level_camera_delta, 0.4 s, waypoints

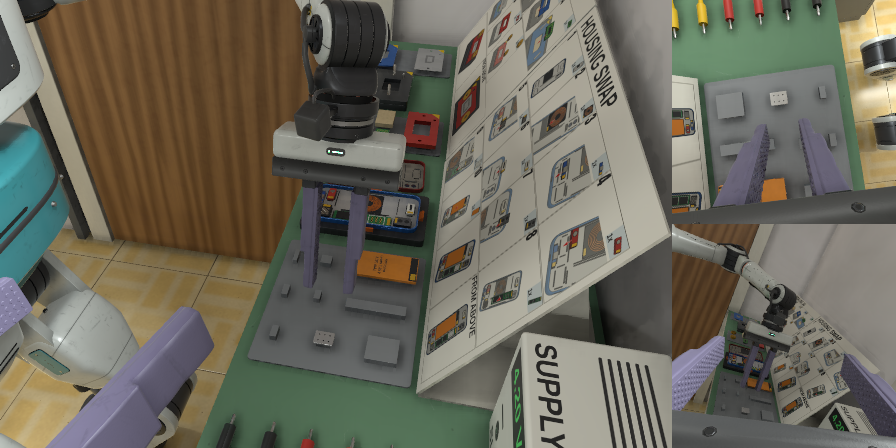R -128 230 179, 43 7 90, 87 -29 -40, 128. L -4 469 430, -7 94 -32, -98 0 20, 33. Camera 533, 0 67 74, 100 0 0

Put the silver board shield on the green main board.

R500500500 L492515450499500500500
